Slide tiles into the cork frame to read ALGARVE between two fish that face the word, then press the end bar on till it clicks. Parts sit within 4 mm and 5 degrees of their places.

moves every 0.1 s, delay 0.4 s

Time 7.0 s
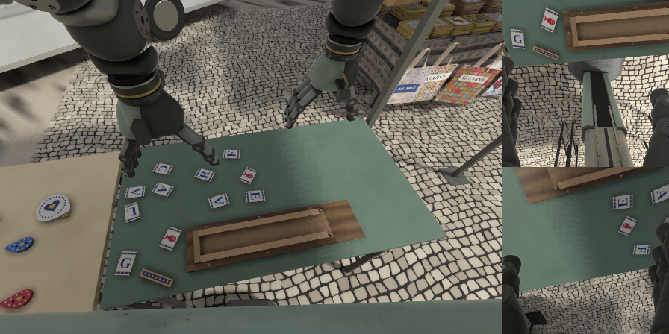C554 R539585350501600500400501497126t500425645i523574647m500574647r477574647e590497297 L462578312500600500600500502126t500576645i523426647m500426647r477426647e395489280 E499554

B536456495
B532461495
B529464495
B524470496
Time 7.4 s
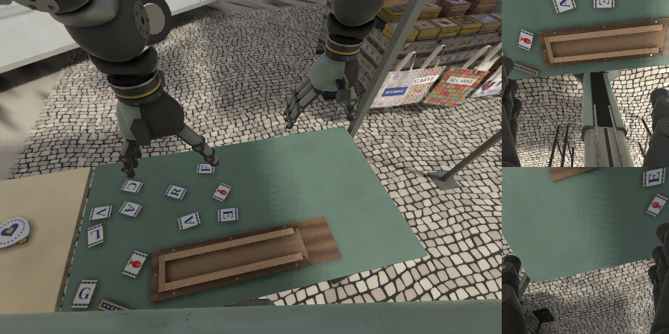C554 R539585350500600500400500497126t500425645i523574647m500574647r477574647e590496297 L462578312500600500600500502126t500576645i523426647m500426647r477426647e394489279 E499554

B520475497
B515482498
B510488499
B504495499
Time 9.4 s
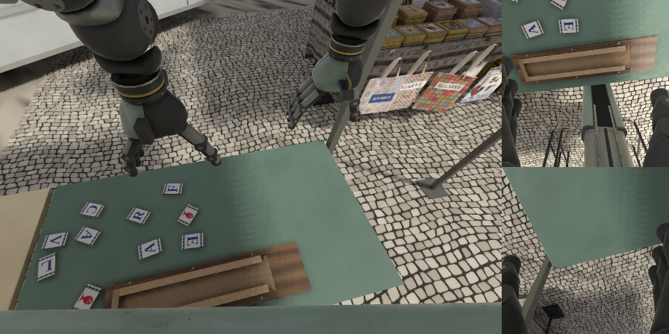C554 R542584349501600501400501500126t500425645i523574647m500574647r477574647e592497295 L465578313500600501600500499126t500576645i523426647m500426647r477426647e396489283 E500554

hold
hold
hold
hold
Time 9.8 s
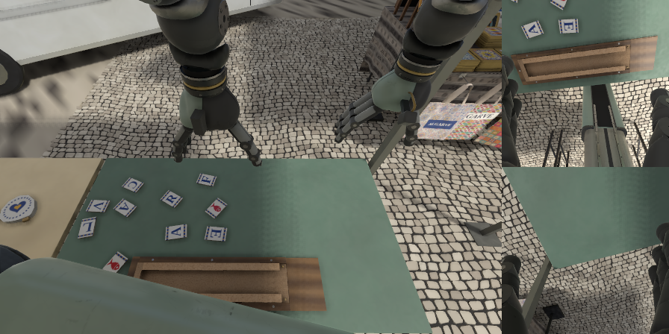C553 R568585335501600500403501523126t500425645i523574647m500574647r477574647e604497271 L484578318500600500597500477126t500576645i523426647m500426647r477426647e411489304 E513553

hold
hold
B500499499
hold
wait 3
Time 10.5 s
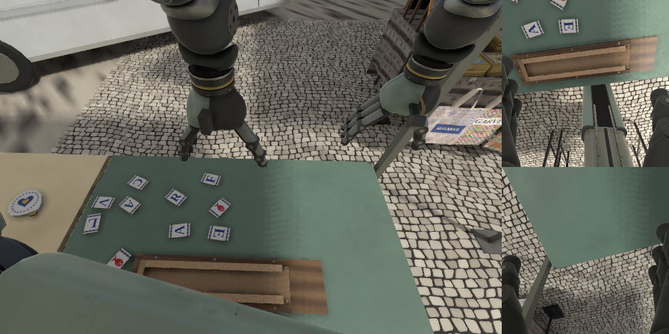C553 R570585334501600500403501524126t500425645i523574647m500574647r477574647e605497270 L486578318500600500597500475126t500576645i523426647m500426647r477426647e412489305 E514553

hold
hold
B499502501
B498503501
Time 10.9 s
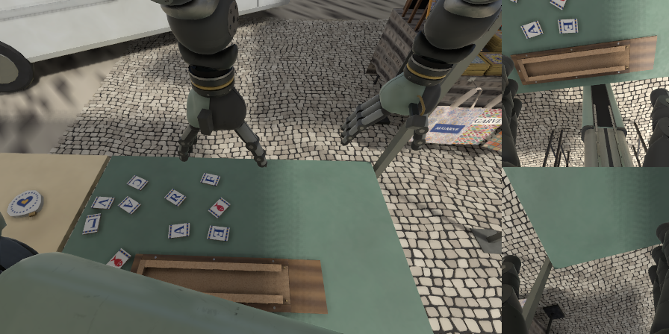C553 R570585334501600500403501524126t500425645i523574647m500574647r477574647e605497270 L486578318500600500597500475126t500576645i523426647m500426647r477426647e412489305 E514553

hold
hold
hold
hold
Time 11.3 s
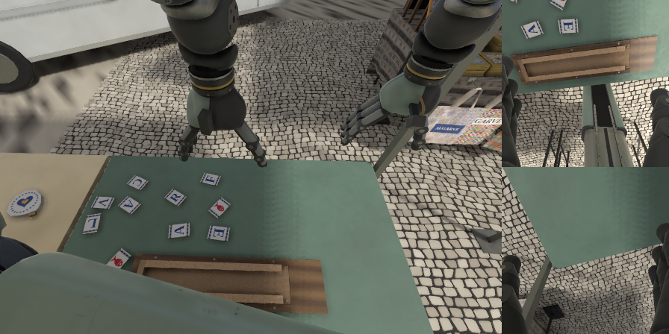C553 R570585334501600500403501524126t500425645i523574647m500574647r477574647e605497270 L486578318500600500597500475126t500576645i523426647m500426647r477426647e412489305 E514553

hold
hold
hold
hold
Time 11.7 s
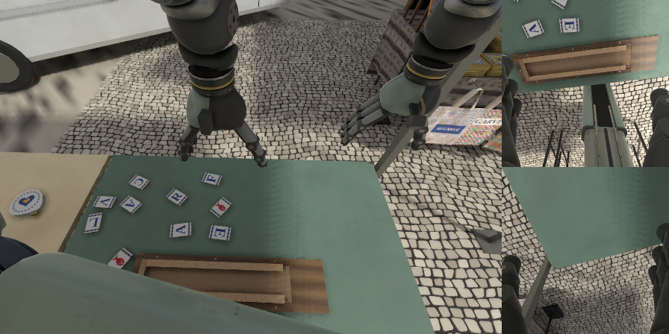C553 R570585334501600500403501524126t500425645i523574647m500574647r477574647e606497270 L486578318500600500597500475126t500576645i523426647m500426647r477426647e412490305 E514553

B500499501
B501498502
hold
hold
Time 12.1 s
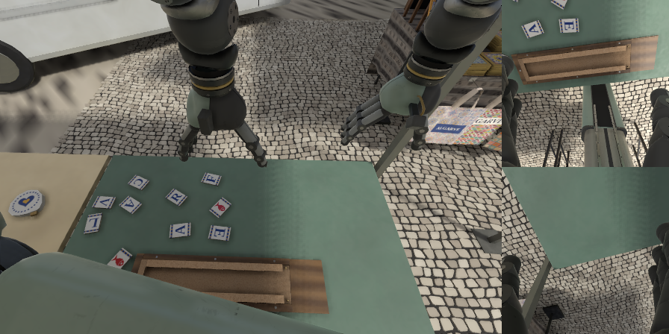C553 R570585334501600500403501524126t500425645i523574647m500574647r477574647e605497270 L486578318500600500597500475126t500576645i523426647m500426647r477426647e412489305 E514553

hold
hold
L497503499500497500500t500499500i500501500m500501500r500501500
L496509500500493500500t500496500i500504500m500504500r500504500
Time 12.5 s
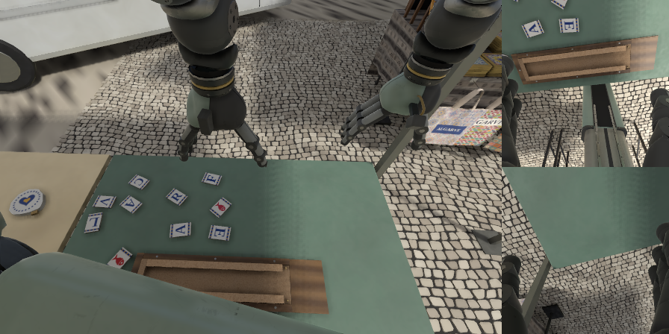C553 R570585334501600500403501524126t500425645i523574647m500574647r477574647e605497270 L486578318500600500597500475126t500576645i523426647m500426647r477426647e412490305 E514553

L493517501500486500500t500492500i500507500m500507500r500507500
L489526501500479500500t500490500i500509500m500509500r500509500
L483535502500472500500t500490500i500510500m500510500r500510500
L476540502500468500500t500491500i500511500m500511500r500511500e486524511
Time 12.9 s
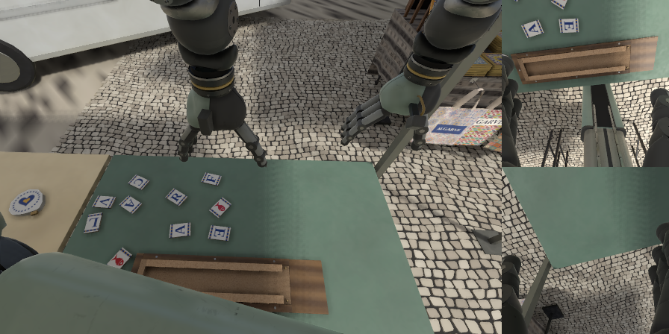C553 R570585334501600500403501524126t500425645i523574647m500574647r477574647e605497270 L486579318500600500597500477126t500575645i523426647m500426647r477426647e412490305 E514553

L468543500500465500500t500493500i500511500m500511500r500511500e479526507
L463544497500463501500t500494500i500511500m500511500r500511500
L459543495500462501500t500494500i500511500m500511500r500511500
L457541495501463500500t500493500i500511500m500511500r500511500
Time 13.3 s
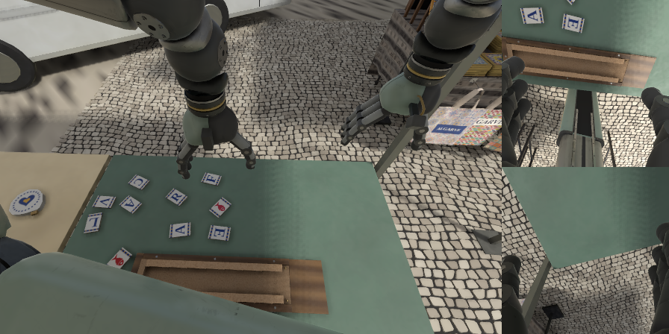C553 R570585334501600500403501524126t500425645i523574647m500574647r477574647e605497270 L481590320500600500600500508110t500565645i523437647m500437647r477437647e408497310 E514553

L455539494501463500500t500492499i500511500m500511500r500511500
L453537492500463501500t500491499i500510500m500510500r500510500e460533481
L452536491500463501500t500490500i500505500m500505500r500505500e457541474
L453534490500463501500t500490500i500504500m500504500r500504500e456545467
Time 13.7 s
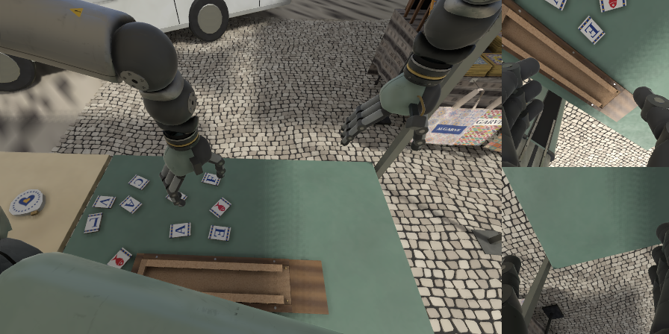C553 R570585334501600500403501524126t500425645i523574647m500574647r477574647e605497269 L465610320500600499580501559089t500557646i523451647m500451647r477451647e397510312 E514553

L452533489500463501500t500490500e460547459
L451533488500463501500t500499500i500503500m500503500r500503500e464546452
L452533487500463501500t500491499i500507499m500507499r500507499e470538447
L453533487500463501500t500498500i500500499m500500499r500500499e477527447
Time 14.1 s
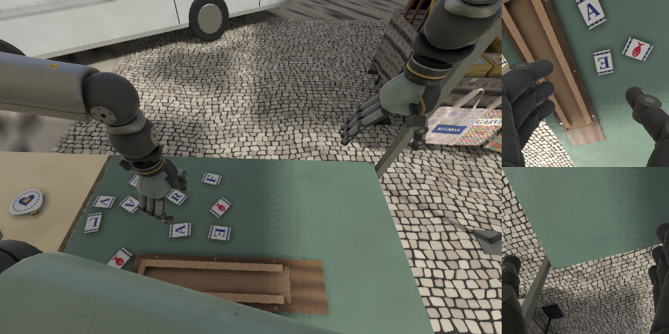C553 R570585334501600500403501524126t500425645i523574647m500574647r477574647e605497269 L445627318500600500536500593069t500548645i523462647m500462647r477462647e378527303 E514553

Re499500502 L453534485500463501500t500497500i500500499m500500499r500500499e483517449
L455533485501464501500t500499500i500497500m500497500r500497500e489506457
L451540482500463501500e491503458
L455540481500468501500e494500469
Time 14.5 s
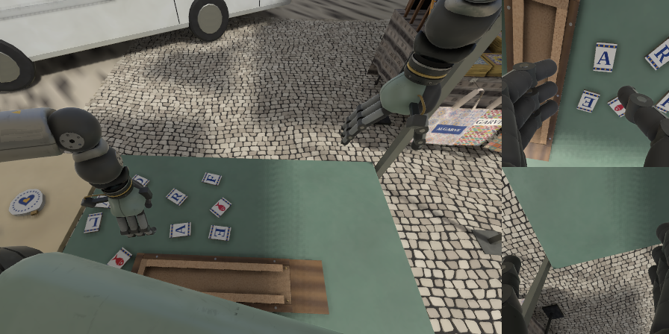C553 R570584334501600500403501524126t500425645i523574647m500574647r477574647e606497270 L423642313500600499480501598057t500541645i523466647m500466647r477466647e362546281 E514553

L465538482501477500500e498494486
L471537482500483500500e500493499
L480532485500490500500e501496507
L488526489501496501500e501499511
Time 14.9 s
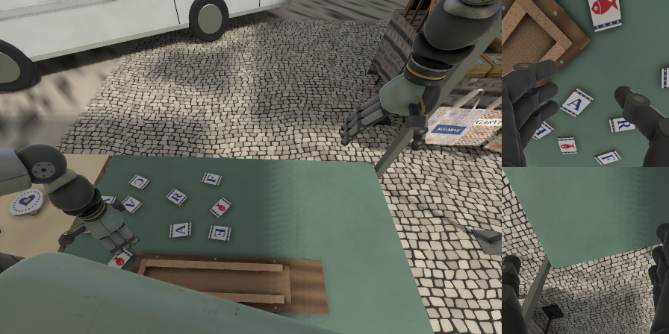C553 R570585334501600500403501524126t500425645i523574647m500574647r477574647e606497270 L402659307501600499432502573055t500538645i523465646m500465646r477465646e356552261 E514553

L493518491e502500511
L498510494e501500508
Le501500505
hold
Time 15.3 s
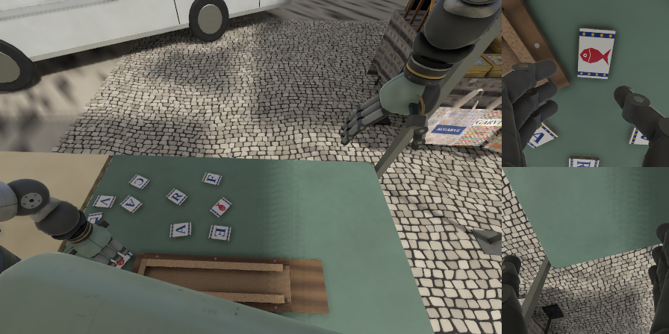C553 R570585335501600500403501524126t500425645i523574647m500574647r477574647e606497270 L389675300501600499415502552056t500538645i523465646m500465646r477465646e356550258 E514553

L501499499
hold
hold
hold
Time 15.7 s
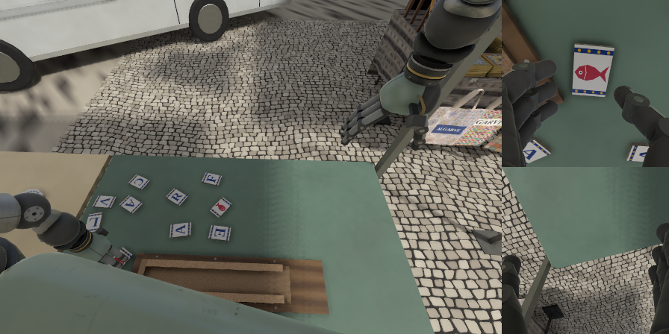C553 R570585334501600500403501524126t500425645i523574647m500574647r477574647e606497270 L387681298500600499414501551056t500538645i523465646m500465646r477465646e356549261 E514553

L501498498
L502498498
hold
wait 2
L499508501t500496500i500503500m500503500r500503500
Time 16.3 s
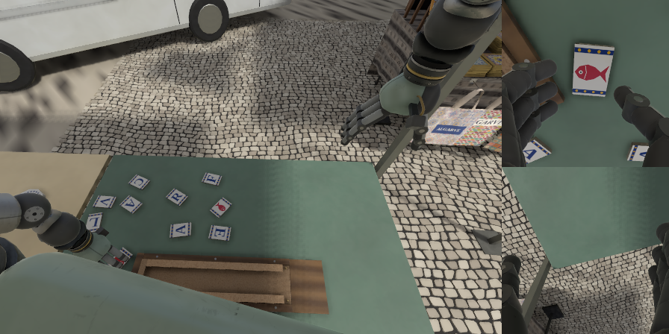C553 R570585335501600500403501524126t500425645i523574647m500574647r477574647e606497270 L387681298500600499414501551056t500538645i523465646m500465646r477465646e356549261 E514553

L497517503t500495500i500505500m500505500r500505500
L497520503500501500500t500495500
L498518503t500495500i500505500m500505500r500504500
L499514501t500495500i500505500m500505500r500505500
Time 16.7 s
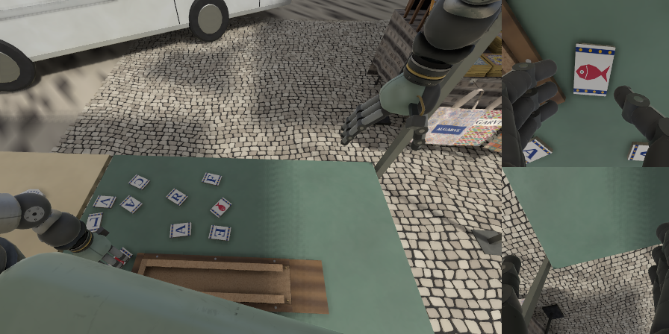C553 R570585335501600500403501524126t500425645i523574647m500574647r477574647e606497270 L387681298500600500414501551055t500538645i523465646m500465646r477465646e356549261 E514553

L500510499t500497499i500501500m500501500r500501500
L500507498t500489497i500505499m500505499r500505499
L501504498t500498500i500502500m500502500r500502500
L501502499t500493499i500504500m500504500r500504500
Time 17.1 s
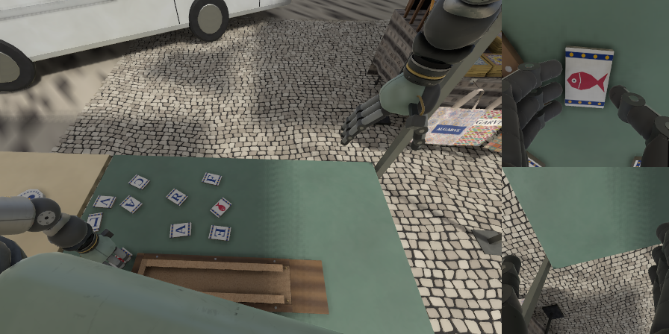C553 R570585334501600500403501524126t500425645i523574647m500574647r477574647e606497270 L386690299500600499415501552045t500532645i523470646m500470646r477470646e358552269 E514553

Lt500502501i500499501m500499501r500500501
hold
Lt500504501i500499500
Lt500501501i500502500m500502500r500501500
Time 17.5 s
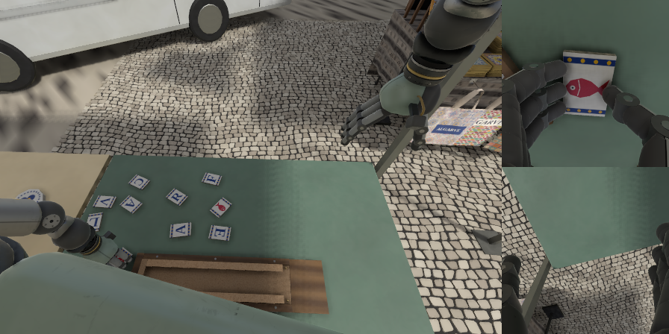C553 R570585334501600500403501524126t500425645i523574647m500574647r477574647e606497270 L386693300501600499415501552035t500526644i523474646m500474646r477474646e359554272 E514553

Lt500497501i500505500m500505500r500505500
Lt500492498i500505499m500505499r500505499
Lt500482494i500509497m500510497r500510497
Lt500476490i500512496m500512496r500513496
L500499499t500477491r500512496
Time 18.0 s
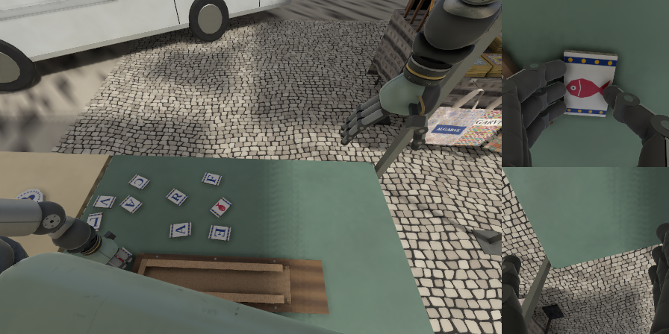C553 R570585334501600500403501524126t500425645i523574647m500574647r477574647e606497270 L386693300500600500415501552036t500527644i523474647m500474647r477474647e359554272 E514553

L500498499i500511497
L501494499t500478492m500511497
L501492499t500479492r500511497
L501494499
hold
